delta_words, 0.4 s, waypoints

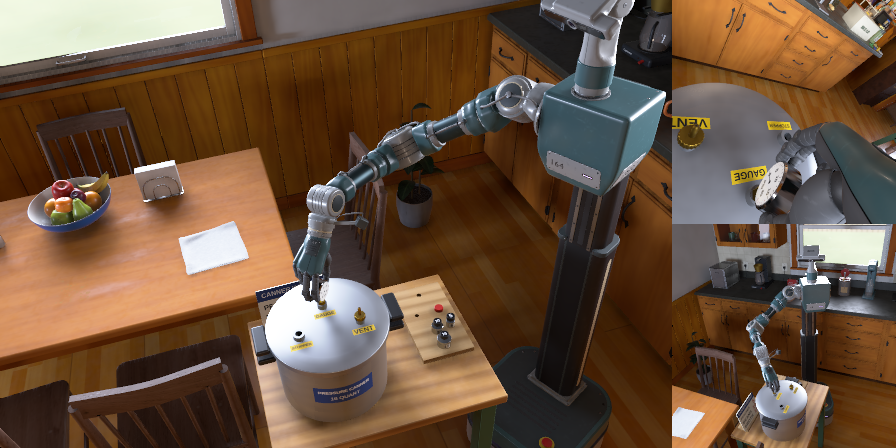R -135 1085 1077, -1 100 0, -42 0 -91, 52, tips 15 13 124, 24 79 125, 6 80 126, -10 40 66, -22 39 59. Base. Camera 2089, -6 63 77, 100 9 0

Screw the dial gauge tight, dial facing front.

R right 1 away 1 cw 2 close 18t503537491i498481497m499481494r500500497l501500497 B500500500
